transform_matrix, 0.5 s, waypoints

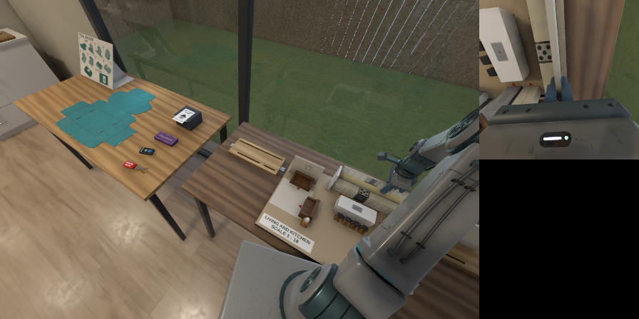R 536 -266 109, 0 0 -100, 96 -26 0, 8. Base. Camera -4 173 776, 60 19 -78, 30 -95 0
matrix: 0.264 0.965 -0.001 0.536 0.965 -0.264 -0.003 -0.266 -0.003 0.000 -1.000 0.109; gripper: 0.008
base: 0.000 0.000 0.000

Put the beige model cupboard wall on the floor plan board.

matrix: 0.264 0.965 0.001 0.535 0.965 -0.264 -0.001 -0.266 -0.001 0.001 -1.000 0.107; gripper: 0.023
